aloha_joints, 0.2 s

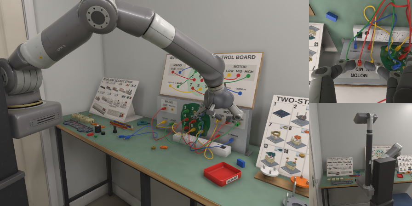R joints 88 57 38 74 -18 40 -147, 477 -660 155, 53 -17 -83, 31 95 1, 20, tips 0 -24 158, 30 124 157, 0 19 160, -30 125 157. Torso joints 823. Base. Camera -405 -715 416, 90 39 -22, 39 -92 -1
[1.541, 0.991, 0.668, 1.290, -0.321, 0.691, -2.563, 0.13, 0.000, -0.024, 0.158, 0.030, 0.124, 0.157, 0.000, 0.019, 0.160, -0.030, 0.125, 0.157, 0.823, 0.000, 0.000, 0.000]

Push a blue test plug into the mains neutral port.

[1.578, 0.882, 0.642, 1.416, -0.301, 0.677, -2.484, 0.11, 0.000, -0.021, 0.158, 0.030, 0.125, 0.157, 0.000, 0.019, 0.160, -0.030, 0.125, 0.156, 0.824, 0.000, 0.000, 0.000]
